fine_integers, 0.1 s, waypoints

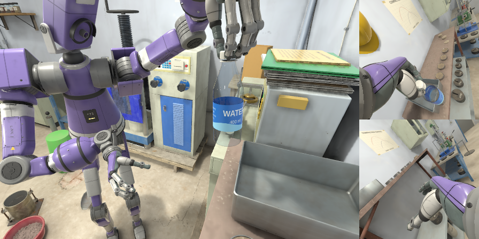R 425 140 5, 60 77 -22, 79 -61 0, 89, tips 15 -5 125, 21 99 126, 4 99 125, -12 99 122. L 564 315 393, 16 4 -99, -98 9 -15, 21, tips 15 -28 124, 21 -63 125, 4 -66 125, -13 -60 121. Camera 843 115 442, -81 32 -49, 37 93 -1
42489,13964,501,-18905,-9261,-15049,8928,1501,-545,12472,2147,9904,12581,355,9862,12520,-1242,9890,12173,56355,31479,39350,-20253,22054,-1168,2139,1460,-2794,12410,2098,-6309,12450,390,-6556,12485,-1295,-6019,12148

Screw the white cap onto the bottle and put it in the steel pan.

42493,13938,495,-18906,-9259,-15045,8909,1508,-541,12475,2141,9898,12583,359,9882,12519,-1237,9910,12170,61494,36713,38569,-23240,18625,-1493,741,1859,-5394,11510,2032,-5014,12064,497,-5466,12096,-1296,-6015,12151
